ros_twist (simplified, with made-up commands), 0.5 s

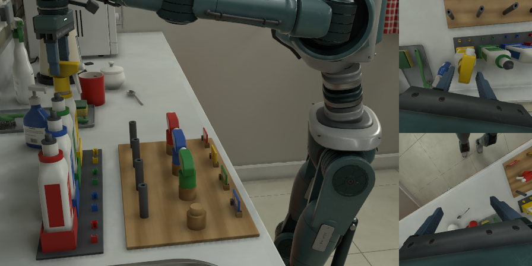R 371 -190 317, 0 0 -100, 0 100 0, 110. L 641 227 244, 0 0 -100, 0 100 0, 50. Base. Camera 166 1354 569, 13 -91 -38, -99 -14 0

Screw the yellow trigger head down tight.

right_twist: {linear: {x: 0.000, y: 0.000, z: 0.000}, angular: {x: 0.00, y: 0.00, z: 0.00}}
right_gripper: {position: 0.110}
left_twist: {linear: {x: 0.000, y: -0.001, z: 0.045}, angular: {x: 0.00, y: 0.00, z: 1.84}}
left_gripper: {position: 0.050}
cmd_vel: {linear: {x: 0.000, y: 0.000}, angular: {z: 0.000}}
